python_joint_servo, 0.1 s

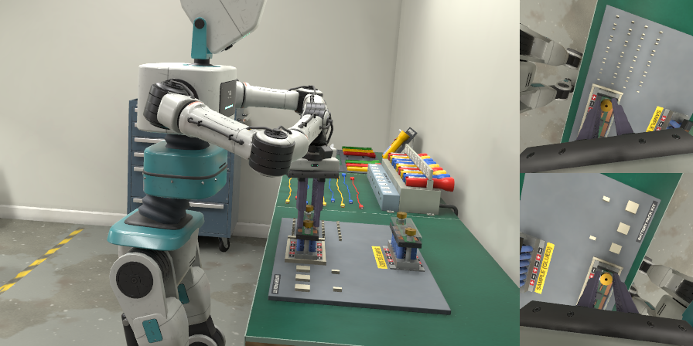R joints 75 30 -78 113 79 -99 154, 387 -87 119, 0 0 -100, -96 -29 0, 30. L joints 86 30 -91 115 85 -89 -154, 373 82 120, 0 0 -100, 86 51 0, 25. Torso joints 382. Base. Camera 495 -1704 554, -14 97 -19, 99 16 5
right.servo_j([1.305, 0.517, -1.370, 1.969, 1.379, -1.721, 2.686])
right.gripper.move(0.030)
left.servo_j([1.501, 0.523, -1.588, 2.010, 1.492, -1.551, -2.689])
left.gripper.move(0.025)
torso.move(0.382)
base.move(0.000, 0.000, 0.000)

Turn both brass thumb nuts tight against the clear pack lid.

right.gripper.move(0.036)
left.servo_j([1.501, 0.523, -1.588, 2.010, 1.492, -1.551, -2.687])
left.gripper.move(0.036)
